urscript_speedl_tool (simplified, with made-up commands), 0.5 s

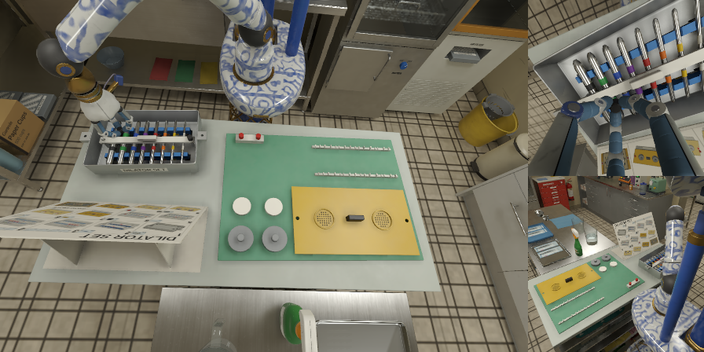R -390 626 429, 0 100 3, 63 2 -77, 11, tips 0 -14 146, 12 6 146, -12 6 146. Base. Camera 732, 7 91 42, 100 -8 0

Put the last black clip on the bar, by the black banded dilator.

speedl(in_tool([-0.116, -0.080, 0.058, 0.01, 0.01, 0.02]), a=5)
rq_move(255)
set_thumb([0.000, 0.000, 0.000])
set_index([0.000, 0.000, 0.000])
set_middle([0.000, 0.000, 0.000])
set_base([0.000, 0.000, 0.000])
